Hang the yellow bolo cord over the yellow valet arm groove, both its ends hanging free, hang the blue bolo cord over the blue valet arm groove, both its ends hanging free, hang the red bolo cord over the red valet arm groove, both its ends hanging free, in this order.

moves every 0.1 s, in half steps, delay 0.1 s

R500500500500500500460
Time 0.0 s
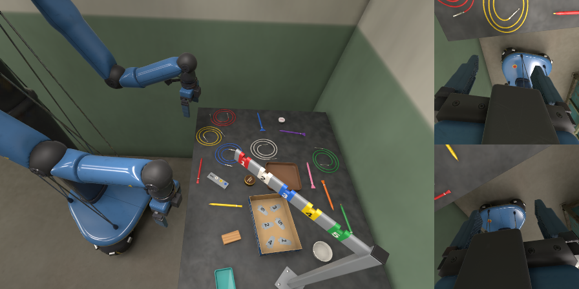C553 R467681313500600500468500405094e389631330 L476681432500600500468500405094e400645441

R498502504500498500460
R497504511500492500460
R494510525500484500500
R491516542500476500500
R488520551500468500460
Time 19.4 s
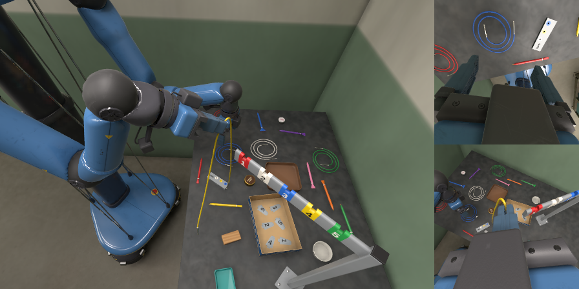C553 R506592327575560528550478416002e421625319 L516681393500600500451500413094e442645415

hold
hold
hold
hold
R502502496
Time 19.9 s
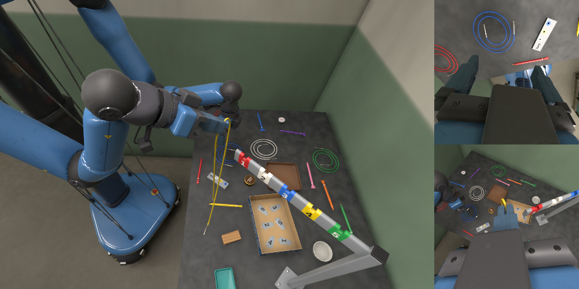C553 R506592327575560528550478416002e421625319 L516681393500600500451500413094e442645415

R504506490
R509510483501500501500
R515512478
R522510474
R528508468
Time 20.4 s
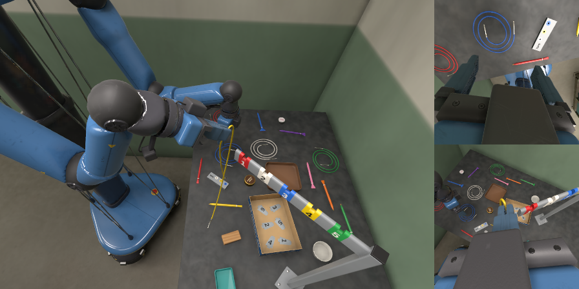C553 R510595321574561529550479416002e421625316 L516681393500600500451500413094e442645415

R535504464
R541502458
R548498452
R555498448
R561500442
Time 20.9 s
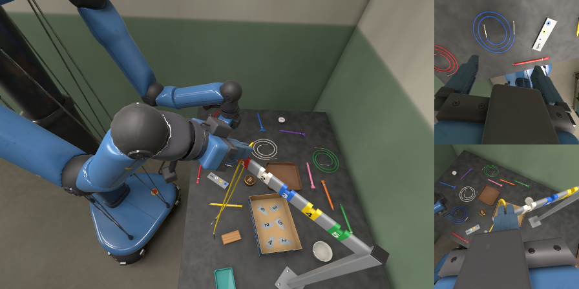C553 R524596308574561529550479416002e426618310 L516681393500600500451500413094e442645415

R562500441
R559498441
R555498445
R549500450
R545498457
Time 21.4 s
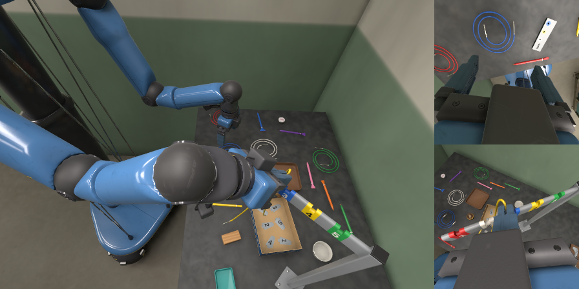C553 R540596293574561529550479416002e433604302 L516681393500600500451500413094e442645415

R539498463
R532498467
R526498475
R519498482
R513500488
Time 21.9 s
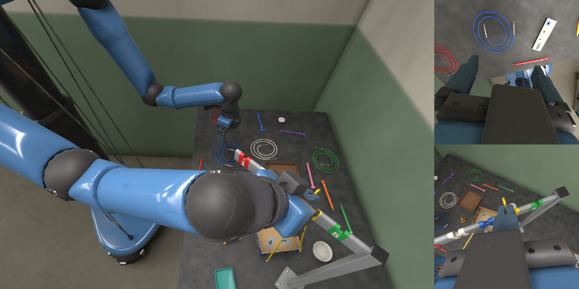C553 R547596286574561529550479416002e436593298 L516681393500600500451500413094e442645415

R506498492
R502498496
hold
hold
hold
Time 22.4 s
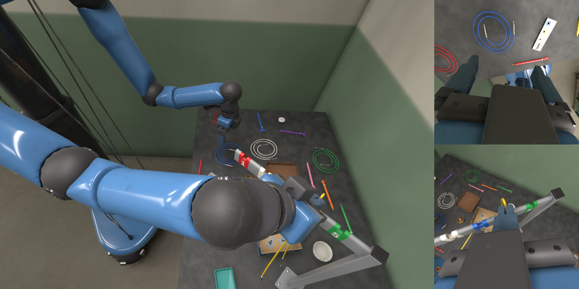C553 R548596285574560529550478416002e437592297 L516681393500600500451500413094e442645415

hold
hold
hold
hold
hold
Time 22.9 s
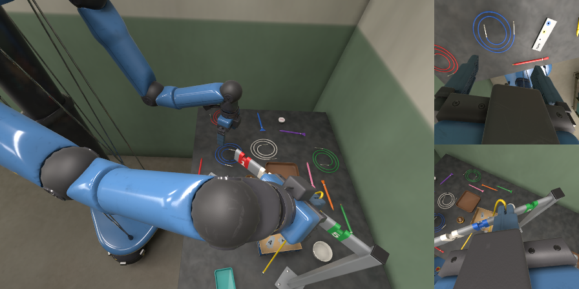C553 R548596285574560529550478416002e437592297 L516681393500600500451500413094e442645415

hold
hold
hold
hold
hold
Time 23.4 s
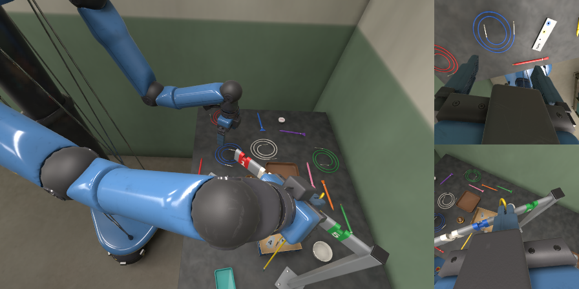C553 R548596285574560529550478416002e437592297 L516681393500600500451500413094e442645415

hold
hold
hold
hold
hold
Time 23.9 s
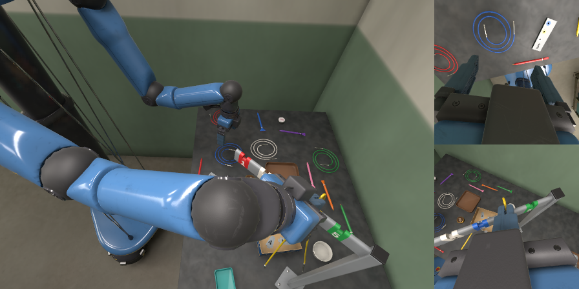C553 R548596285574560529550478416002e437592297 L516681393500600500451500413094e442645415

hold
hold
hold
hold
hold
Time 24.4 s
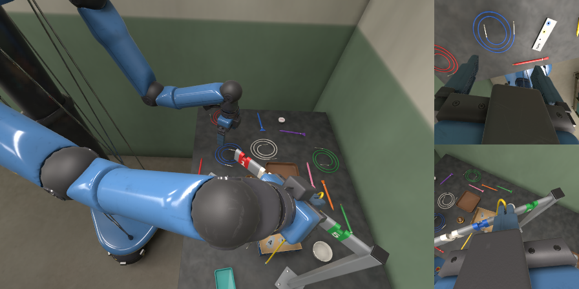C553 R548596285574560529550478416002e437592297 L516681393500600500451500413094e442645415

hold
hold
hold
hold
hold
